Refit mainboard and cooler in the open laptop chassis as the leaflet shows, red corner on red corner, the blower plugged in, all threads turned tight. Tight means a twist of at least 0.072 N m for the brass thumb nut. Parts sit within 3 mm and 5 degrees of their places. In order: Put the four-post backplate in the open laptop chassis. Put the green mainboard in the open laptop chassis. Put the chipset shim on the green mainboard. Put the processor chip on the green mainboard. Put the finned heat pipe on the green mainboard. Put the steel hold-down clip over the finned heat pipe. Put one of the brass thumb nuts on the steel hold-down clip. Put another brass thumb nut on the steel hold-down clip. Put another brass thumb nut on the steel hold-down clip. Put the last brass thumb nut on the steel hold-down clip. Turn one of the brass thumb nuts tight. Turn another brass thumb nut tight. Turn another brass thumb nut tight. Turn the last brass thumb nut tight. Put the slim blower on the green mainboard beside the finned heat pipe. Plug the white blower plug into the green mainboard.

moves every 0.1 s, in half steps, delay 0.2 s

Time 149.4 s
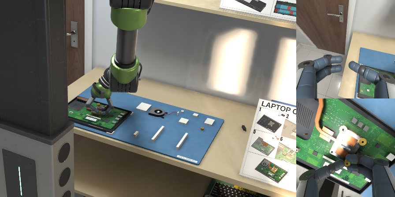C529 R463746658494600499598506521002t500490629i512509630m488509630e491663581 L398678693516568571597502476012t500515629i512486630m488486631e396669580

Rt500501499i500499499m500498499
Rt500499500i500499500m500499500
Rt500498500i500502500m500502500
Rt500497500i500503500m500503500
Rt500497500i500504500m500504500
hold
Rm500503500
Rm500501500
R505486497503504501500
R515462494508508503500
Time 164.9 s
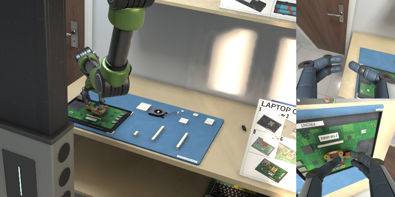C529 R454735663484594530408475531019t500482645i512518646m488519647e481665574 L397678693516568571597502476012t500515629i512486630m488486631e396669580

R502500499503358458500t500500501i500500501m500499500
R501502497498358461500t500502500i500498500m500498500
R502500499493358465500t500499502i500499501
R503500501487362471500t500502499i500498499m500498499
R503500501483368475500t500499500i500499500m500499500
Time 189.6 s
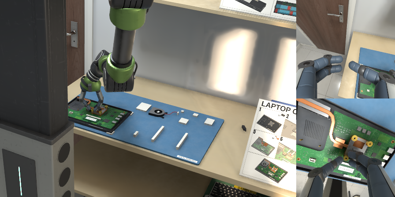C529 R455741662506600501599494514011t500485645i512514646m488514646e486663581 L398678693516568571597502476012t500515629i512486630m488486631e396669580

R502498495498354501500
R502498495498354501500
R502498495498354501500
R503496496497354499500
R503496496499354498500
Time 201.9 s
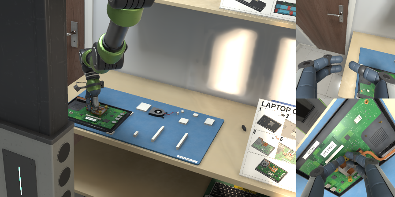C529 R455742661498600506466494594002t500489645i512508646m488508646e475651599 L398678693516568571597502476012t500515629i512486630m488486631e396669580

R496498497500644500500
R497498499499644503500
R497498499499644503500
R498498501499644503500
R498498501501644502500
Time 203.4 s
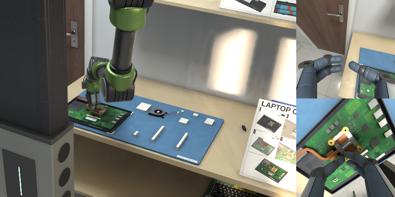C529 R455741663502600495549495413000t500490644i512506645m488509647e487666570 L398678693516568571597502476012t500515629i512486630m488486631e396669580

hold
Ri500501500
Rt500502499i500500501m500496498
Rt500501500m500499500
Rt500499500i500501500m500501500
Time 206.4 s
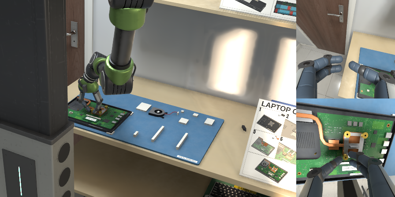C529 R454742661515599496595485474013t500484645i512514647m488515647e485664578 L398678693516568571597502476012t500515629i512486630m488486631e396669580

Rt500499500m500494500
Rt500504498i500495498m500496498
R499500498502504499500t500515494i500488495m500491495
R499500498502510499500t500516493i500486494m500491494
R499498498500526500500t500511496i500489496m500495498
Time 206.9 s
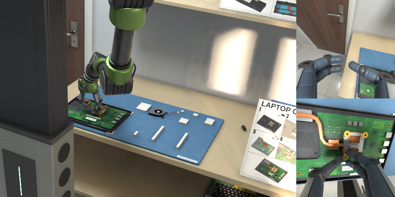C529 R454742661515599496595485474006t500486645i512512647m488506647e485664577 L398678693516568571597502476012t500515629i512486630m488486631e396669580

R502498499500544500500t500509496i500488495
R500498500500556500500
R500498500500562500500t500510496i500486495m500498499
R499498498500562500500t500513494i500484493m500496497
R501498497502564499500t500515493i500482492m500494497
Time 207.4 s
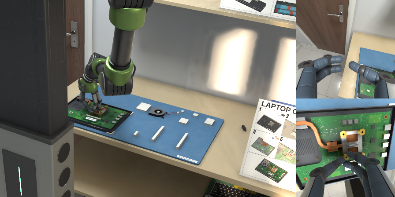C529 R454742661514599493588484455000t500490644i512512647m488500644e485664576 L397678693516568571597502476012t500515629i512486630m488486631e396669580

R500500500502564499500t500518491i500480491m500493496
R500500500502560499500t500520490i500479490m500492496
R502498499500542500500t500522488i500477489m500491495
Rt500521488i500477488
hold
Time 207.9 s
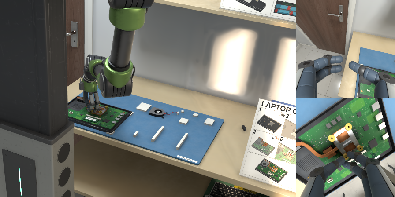C529 R453743661510599487559484421000t500491644i512511647m488498642e484665574 L397678693516568571597502476012t500515629i512486630m488486631e396669580

hold
hold
R502498495502498499500t500516492i500482492m500494497
R502498495502496499500t500505498i500494498m500498499
R499498494500490500500t500499500i500501500m500501500
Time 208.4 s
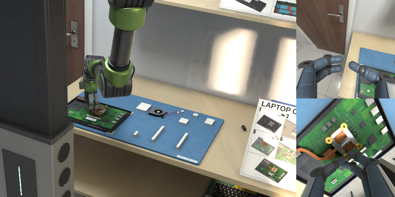C529 R453742662508599486551484415000t500491644i512511647m488497642e484665574 L398678693516568571597502476012t500515629i512486630m488486631e396669580

R499498494500488500500t500498500i500502500m500502500
R496498493500490500500t500498500i500503500m500503500
R496498493t500497499i500504499m500505500
Rt500494500i500505499m500513502
R498498496t500495501i500503500m500514504
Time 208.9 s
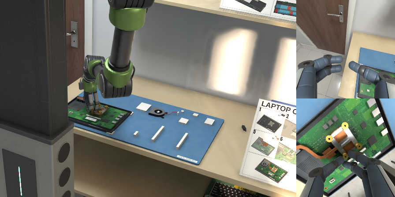C529 R453742661509599487555484418001t500488644i512514647m488499642e484665574 L398678693516568571597502476012t500515629i512486630m488486631e396669580

Rm500513504
hold
Rt500499501m500505501
hold
hold
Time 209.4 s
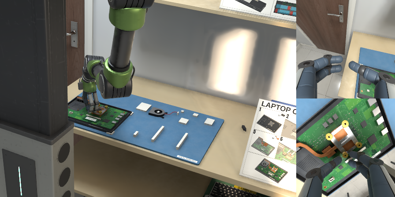C529 R452742661509599487556484419017t500482645i512518647m488514646e484665574 L398678693516568571597502476012t500515629i512486630m488486631e396669580

R506494499500474500500t500502499i500498499m500499500
R509490500500448500500t500505498i500495498m500496499
R509488500500428500500t500502499i500498499m500499500
R506488499501422502500t500505499i500496499m500497499
R505490497499420503500t500507497i500494498m500495498
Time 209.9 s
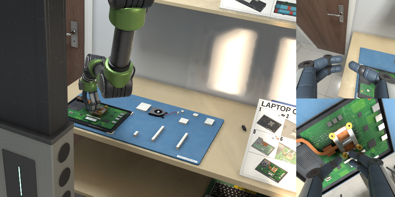C529 R453741661512599489569484430013t500484644i512515646m488515646e485665574 L398678693516568571597502476012t500515629i512486630m488486631e396669580

R503494496498424501500t500508497
R503496496500446500500t500496502i500503501m500502501
R501498497
hold
Ri500502501
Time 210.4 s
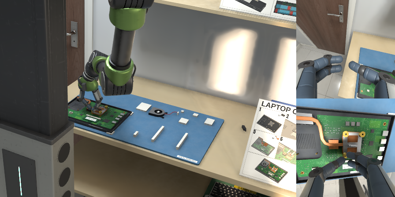C529 R454740661515599496595484472006t500488643i512512645m488512645e485664577 L398678693516568571597502476012t500515629i512486630m488486631e396669580

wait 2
R502502499
R502506499498500501500
R502510499
R501510497
R501506497
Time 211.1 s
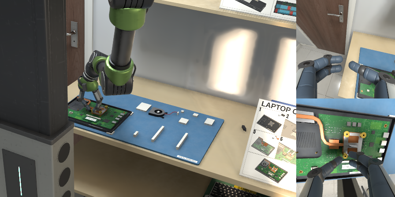C529 R454741661515599496595484474014t500484645i512515646m488515646e485664577 L398678693516568571597502476012t500515629i512486630m488486631e396669580

hold
R501500497
R501500497
hold
hold
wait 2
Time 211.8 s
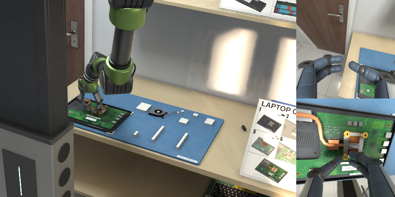C529 R454742661515599495595484474014t500484645i512515646m488515646e485664578 L398678693516568571597502476012t500515629i512486630m488486631e396669580

hold
R499498498
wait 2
Rt500505500i500496500m500496500
R502498499503498501500
Rt500505500i500496500
Ri500495500m500496500
R501500497500500500500t500500499i500500499m500496501
Ri500501500
R501500497500504500500m500495500
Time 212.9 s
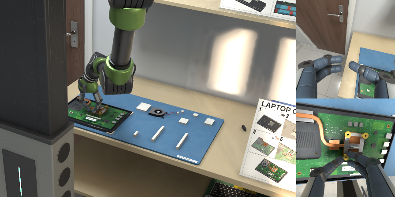C529 R454742661515599496596485475007t500488646i512512647m488511646e485664578 L398678693516568571597502476012t500515629i512486630m488486631e396669580

R501498497500510500500t500505498i500496499m500497498
R499498498500528500500t500513495i500489496m500491495
R499498498500544500500t500513495
R500498500500556500500
R500498500500560500500t500512494i500488495m500496498
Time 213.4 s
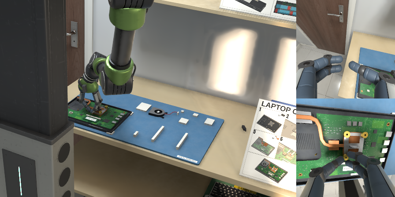C529 R454742661515599495594485469002t500489645i512512646m488504645e485664577 L398678693516568571597502476012t500515629i512486630m488486631e396669580

R502498499502562499500t500515493i500486494m500495498
R502498499502564499500t500517491i500484493m500493497
R502498499502564499500t500519490i500482492m500492496
R499498498501560502500t500521488i500480490m500491495
R500498496501542502500t500521488i500479490m500491495
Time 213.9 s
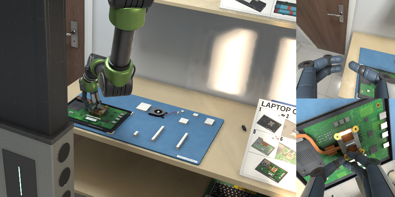C529 R454742662512599490573484433000t500491644i512512646m488499642e485665575 L398678693516569571597502476012t500515629i512486630m488486631e396669580

R499498494500524500500t500521488m500490494
Rm500491495
hold
hold
hold
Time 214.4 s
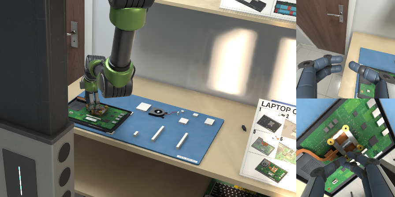C529 R454742662508599487551485415000t500492643i512511646m488498642e484665574 L398678693516569571597502476012t500515629i512486630m488486631e396669580

R501498497500500500500
hold
hold
Rt500520489i500478489
R501498497
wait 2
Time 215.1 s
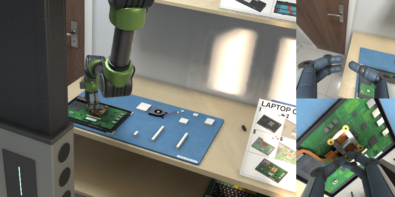C529 R454742663508599487551485415000t500493643i512511646m488498642e484665575 L398678693516568571597502476012t500515629i512486630m488486631e396669580

Rt500519489m500492495
Rt500518489m500493495
R501498497m500492495
hold
Rt500517490
Rm500493495
R500498496t500509495i500486494m500497498
R498498492500496500500t500500499i500498499m500501500
R496496488500492500500t500496500i500501500m500503501
R496496488500488500500t500495500i500503500m500506501
R494498489498488501500t500495500i500503500m500507501
R495498491t500495501i500505500m500510502
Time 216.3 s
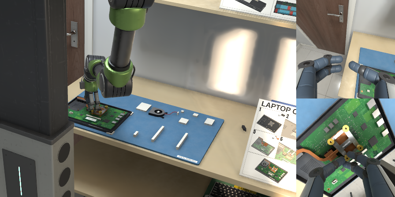C529 R454742662509599488553485417000t500490643i512512647m488499642e484665575 L398678693516568571597502476012t500515629i512486630m488486631e396669580

R496498493t500495502i500504500m500512503
R498498496t500496502m500511503
Rt500497502i500501500m500508503
Rm500505502
R501498497
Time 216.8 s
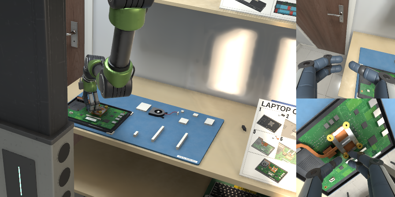C529 R453742661509599487557484419016t500483645i512518647m488514645e484665574 L397678693516568571597502476012t500515629i512486630m488486631e396669580

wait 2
R504494498502474499500t500502500i500498500m500499500
R506490499500448500500t500503499i500497499m500498500
R508488498501428502500t500502500i500498500m500499500
R505488497501422502500t500504499i500497499m500497499
R504492495501420502500t500500501i500500501m500500501
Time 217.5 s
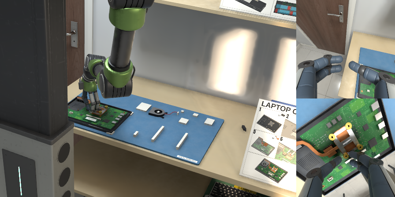C529 R453742661511599488566484426016t500483645i512516647m488516646e485665574 L398678693516568571597502476012t500515629i512486630m488486631e396669580

R503494496500424500500t500499500
R503496496500446500500i500501500
Rt500499500
Rm500500499
R501500497500498500500
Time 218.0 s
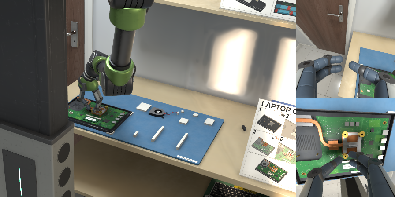C529 R454740661515599496594484471015t500484645i512515647m488516647e485664577 L398678693516568571597502476012t500515629i512486630m488486631e396669580

hold
hold
R501504497
R502508495
R502510495
R502508495
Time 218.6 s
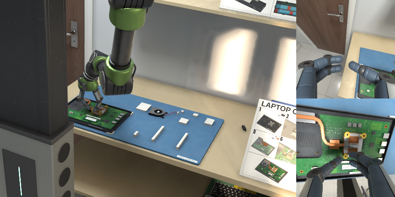C529 R454741661515599496595485475015t500483645i512515646m488516646e485664577 L398678693516568571597502476012t500515629i512486630m488486631e396669580

R501506497
hold
hold
hold
R501500497t500504500i500497500m500497500
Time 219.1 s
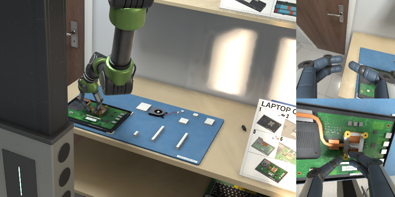C529 R454742661515599496595484475015t500483645i512515646m488516646e485664577 L398678693516568571597502476012t500515629i512486630m488486631e396669580

Rt500505500i500496500m500496500
R501500497498502501500t500505500
Rt500505500i500496500m500496500
Rt500499500i500501500m500496500
Rt500499500m500496500
R501498497502504499500m500496501
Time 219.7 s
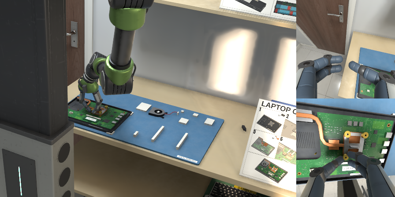C529 R454742661515599495595485474007t500488646i512513647m488511646e485664578 L398678693516568571597502476012t500515629i512486630m488486631e396669580

R501498497502510499500m500496500
R499498498500526500500t500501500m500498500
R500500500500544500500t500511495i500492497m500493496
R500500500500556500500t500521490i500484494m500487493
R500500500500560500500t500523488i500482493m500485492
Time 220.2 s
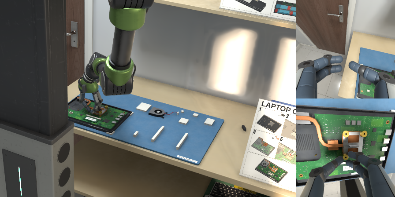C529 R454742661514599494593484465006t500487646i512514646m488506647e485664577 L398678693516568571597502476012t500515629i512486630m488486631e396669580

R500498500502562499500i500482492m500488494
R502498499502562499500t500522487i500479490m500490494
R502498499502564499500t500521488
R502498499500560500500i500478490m500490495
R502498499500544500500t500521488
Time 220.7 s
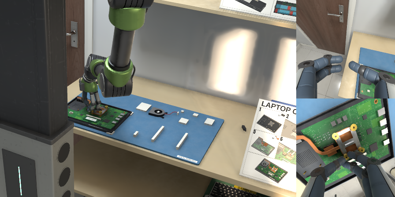C529 R454743661511599489569484429000t500492644i512512646m488498642e485665575 L397678693516568571597502476012t500515629i512486630m488486631e396669580

hold
hold
hold
hold
R504498500502498499500t500516492i500483493m500493496
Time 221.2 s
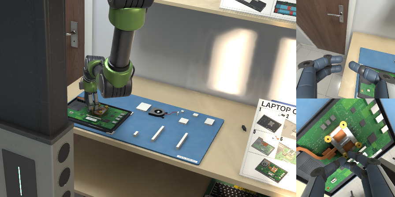C529 R453743661508599486550484415000t500493643i512512646m488497642e484665574 L397678693516568571597502476012t500515629i512486630m488486631e396669580

R504496498502494499500t500505498i500494498m500497499
R504496498500490500500t500499500i500501500m500501500
R504496498500486500500t500498500i500502500m500502500
Rt500498500i500503500m500503500
Rt500497499i500504499m500504500
R503498496t500493500i500505499m500513502
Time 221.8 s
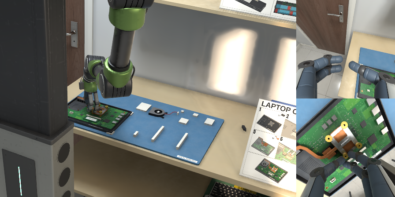C529 R453742661508599486554484417000t500490644i512514647m488499643e484665574 L398678693516568571597502476012t500515629i512486630m488486631e396669580

Rt500491501i500503500m500514503
Rt500494501i500500501m500513503
Rt500498501m500508502
Ri500499500
Rm500503501
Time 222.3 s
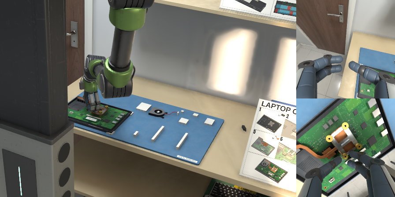C529 R454742661509599487556484419017t500481645i512518646m488512645e485665574 L398678693516568571597502476012t500515629i512486630m488486631e396669580

hold
hold
R501494497500474500500t500501500i500499500m500499500
R503490496500448500500t500506498i500495498m500495498
R503486496500428500500t500501500i500499500m500498500
R503488496501422502500t500506498i500495499m500495499
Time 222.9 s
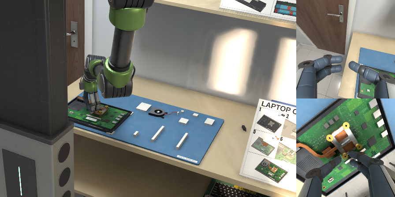C529 R454742661510599487562484423018t500482645i512517646m488517646e485665574 L398678693516568571597502476012t500515629i512486630m488486631e396669580

R503490496501420502500t500499501i500500501m500501501
R503494496501424502500t500505499i500496499m500496499
R503496496500446500500t500497502i500502501m500503501
R501498497m500502501
R501498497500490500500
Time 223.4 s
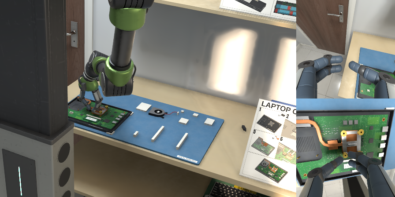C529 R454740661515599495593484467009t500487644i512513646m488513646e485664576 L398678693516568571597502476012t500515629i512486630m488486631e396669580

hold
hold
R501500497
R501502497
R504506498
R504510498
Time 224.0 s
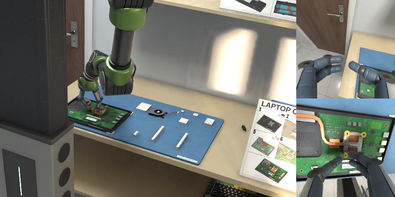C529 R454740661515599496595484474014t500483646i512515647m488515647e485664577 L398678693516568571597502476012t500515629i512486630m488486631e396669580

R504510498
R502508499
hold
R501502497
hold
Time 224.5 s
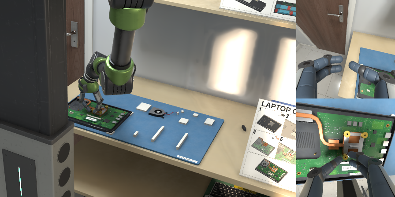C529 R455742661515599496595484474014t500483646i512515647m488515647e485664577 L398678693516568571597502476012t500515629i512486630m488486631e396669580

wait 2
Rt500505500i500496500m500495500
R500498500t500506500i500495500
Rt500506500i500495500m500494500
Rt500501500i500498500m500494500
R501498497t500500499i500500499m500494499
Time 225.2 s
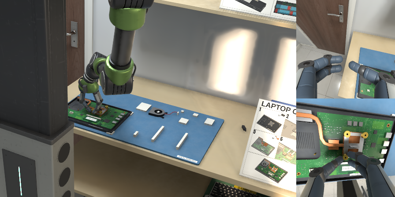C529 R455742661515599496595484474008t500487646i512513647m488511647e485664577 L398678693516568571597502476012t500515629i512486630m488486631e396669580

Rt500503499i500497499m500499499
R501498497500504500500t500513494i500490496m500493496
R499498498500510500500t500523489i500482493m500487493
R499498498500526500500t500528484i500477489m500482490
R502498499500544500500t500525486m500487493
